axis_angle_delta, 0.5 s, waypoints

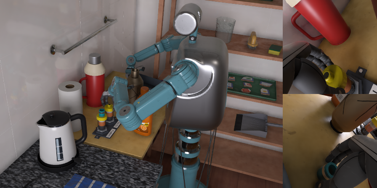R 426 -248 823, 0 0 -100, -19 98 0, 44, tips 15 17 125, 21 76 125, 4 76 126. L 459 78 909, -3 -4 -100, -86 51 1, 48, tips 16 -15 124, 21 -77 125, 4 -78 125. Base. Camera -45 1546 1849, 19 -86 -48, -97 -25 5

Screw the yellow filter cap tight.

right position: 0.0 0.0 0.0; rotation: 0.45 0.23 -0.86 0.1; gripper: 4.4; thumb: 0.0 0.0 0.0; index: 0.0 0.0 0.0; middle: 0.0 0.0 0.0
left position: -0.1 0.2 -0.2; rotation: 0.00 0.01 -1.00 53.6; gripper: 3.3; thumb: 0.1 -2.1 -0.4; index: 0.0 1.4 -0.2; middle: 0.1 0.9 -0.1
base: 0.0 0.0 0.0
